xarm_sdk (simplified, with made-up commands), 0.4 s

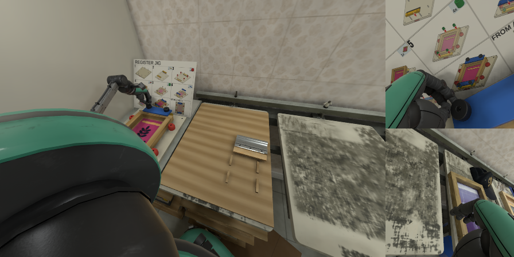R 431 -341 952, 5 -3 -100, 100 -3 5, 96, tips 15 -12 123, 21 106 124, 4 106 125, -13 107 122, -28 104 102. L 351 766 874, 0 2 -100, -87 -49 -1, 0, tips 11 -57 115, 24 -63 126, 5 -61 126, -11 -43 56, -22 -42 51. Base. Head 45 38. Camera 106 93 1287, 47 54 -70, 70 -71 -7
right.set_servo_cartesian([431.2, -340.8, 952.4, 177.3, 1.6, 88.3])
right.set_gripper_position(850)
right.move_thumb(15.0, -12.1, 123.1)
right.move_index(21.1, 105.7, 124.2)
right.move_middle(4.0, 106.3, 125.3)
right.move_ring(-12.5, 106.7, 121.6)
right.move_little(-28.1, 104.4, 102.2)
left.set_servo_cartesian([351.1, 765.5, 874.0, -179.3, 0.9, -60.5])
left.set_gripper_position(0)
left.move_thumb(10.7, -56.7, 115.0)
left.move_index(24.2, -63.2, 125.8)
left.move_middle(4.9, -60.7, 126.0)
left.move_ring(-10.5, -42.9, 55.9)
left.move_little(-22.1, -42.1, 51.0)
base.move(0.0, 0.0, 0.0)
head.move(45.1, 38.0)

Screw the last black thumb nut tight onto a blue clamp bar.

right.set_servo_cartesian([431.0, -343.0, 951.7, 177.3, 1.4, 88.4])
right.move_thumb(14.9, -12.0, 123.1)
left.set_servo_cartesian([350.8, 762.3, 875.9, -179.1, 0.8, -60.5])
left.move_thumb(18.6, -67.5, 109.7)
left.move_index(19.8, -39.7, 117.8)
left.move_middle(5.4, -40.5, 116.0)
left.move_ring(-10.3, -42.5, 56.0)
left.move_little(-21.7, -42.1, 51.1)
base.move(0.0, -0.3, -0.1)
head.move(45.0, 38.0)
